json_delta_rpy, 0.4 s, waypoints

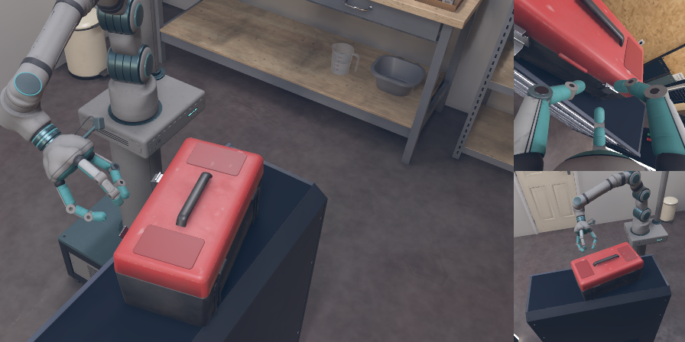R 404 -505 172, 82 3 -57, 18 -96 21, 61, tips 0 -40 179, 35 20 179, -34 20 178. Camera 1080 -1106 1113, -34 64 -69, 85 52 5

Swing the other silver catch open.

{"arm": {"position": {"x": 16.9, "y": -30.6, "z": -4.1}, "rotation": {"roll": -0.4, "pitch": -0.5, "yaw": -0.5}, "thumb": {"thumb_x": 0.0, "thumb_y": 0.1, "thumb_z": 0.0}, "index": {"index_x": -0.1, "index_y": -0.4, "index_z": -0.3}, "middle": {"middle_x": -0.3, "middle_y": 0.2, "middle_z": 0.1}}}
